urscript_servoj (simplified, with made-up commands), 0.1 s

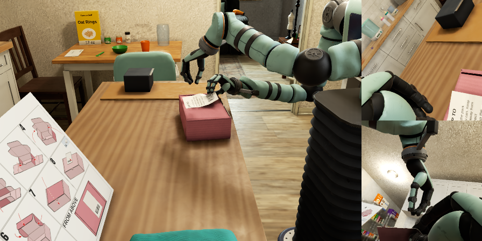R joints 10 6 -3 100 112 -28 -64, 536 -115 966, 67 67 -32, 46 -4 89, 0, tips 13 35 103, 17 44 104, 4 44 104. L joints 81 12 -46 64 70 -89 57, 604 -80 1025, 0 1 -100, -89 46 0, 6, tips 12 -30 105, 18 -48 105, 4 -48 105. Torso joints 272. Base. Camera 746 934 1363, -9 -90 -42, -99 11 -2
right: servoj([0.1818, 0.1095, -0.0503, 1.7468, 1.9528, -0.4876, -1.1133])
right: rq_move(255)
right: set_thumb([0.013, 0.035, 0.103])
right: set_index([0.017, 0.044, 0.104])
right: set_middle([0.004, 0.044, 0.104])
left: servoj([1.4149, 0.2109, -0.8033, 1.1097, 1.2222, -1.5478, 0.9911])
left: rq_move(237)
left: set_thumb([0.012, -0.030, 0.105])
left: set_index([0.018, -0.048, 0.105])
left: set_middle([0.004, -0.048, 0.105])
set_torso([0.272])
set_base([0.000, 0.000, 0.0000])

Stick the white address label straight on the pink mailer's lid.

right: servoj([0.1717, 0.0888, -0.0364, 1.7184, 2.0396, -0.5240, -1.2146])
right: set_thumb([0.015, 0.042, 0.101])
right: set_index([0.017, 0.037, 0.101])
right: set_middle([0.004, 0.042, 0.103])
left: servoj([1.4166, 0.1858, -0.8198, 1.0961, 1.1850, -1.5437, 1.0470])
set_base([0.000, 0.000, -0.0001])
